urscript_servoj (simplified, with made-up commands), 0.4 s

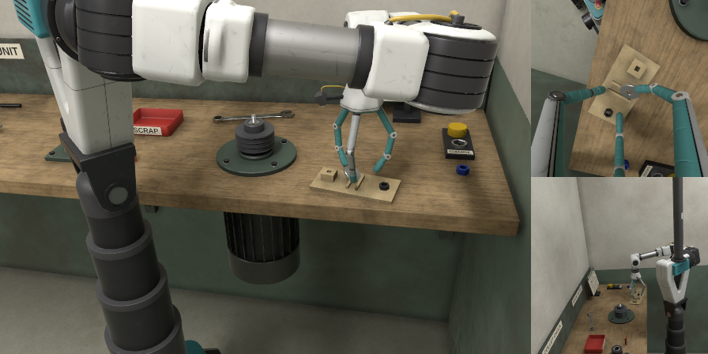R joints 80 44 -91 98 -99 82 -155, 492 -136 46, 0 1 -100, 86 51 0, 64, tips 0 -37 199, 35 20 199, -32 19 199. Torso joints 412. Base. Camera -168 -813 598, 46 73 -51, 83 -56 -6
servoj([1.3895, 0.7601, -1.5966, 1.7164, -1.7346, 1.4305, -2.7092])
rq_move(162)
set_thumb([0.000, -0.037, 0.199])
set_index([0.035, 0.020, 0.199])
set_middle([-0.032, 0.019, 0.199])
set_torso([0.412])
set_base([0.000, 0.000, 0.0000])

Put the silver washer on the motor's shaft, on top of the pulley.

servoj([1.3735, 0.7515, -1.6053, 1.7095, -1.7514, 1.4186, -2.7022])
rq_move(166)
set_index([0.030, 0.018, 0.199])
set_middle([-0.032, 0.019, 0.200])
set_base([0.000, 0.000, 0.0001])
